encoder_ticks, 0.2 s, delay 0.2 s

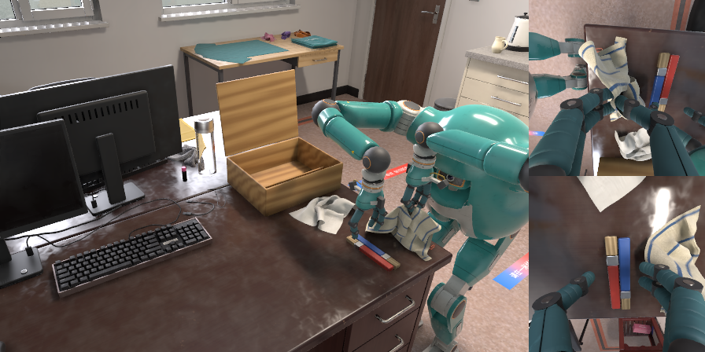R joints 126 47 -81 102 100 -86 -100, 480 -23 70, -1 0 -100, -100 -2 1, 62, tips 0 -40 146, 12 39 146, -12 39 147. L joints 140 53 -82 126 -69 81 102, 350 30 130, 0 0 -100, 100 1 0, 0, tips 0 5 143, 12 -8 146, -12 -8 146. Torso joints 324. Base. Camera 1256 599 810, -48 -72 -51, -83 55 1
3479,2586,1124,3206,3182,1071,914,62,0,-40,146,12,39,146,-12,39,147,3640,2652,1116,3481,1269,2974,3210,0,0,5,143,12,-8,146,-12,-8,146,324,0,0,2048

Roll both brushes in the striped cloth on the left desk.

3478,2522,1103,3174,3164,1096,942,60,0,-39,146,12,38,147,-12,39,147,3642,2652,1117,3480,1270,2975,3210,0,0,-6,138,12,3,141,-12,3,141,323,0,0,2048
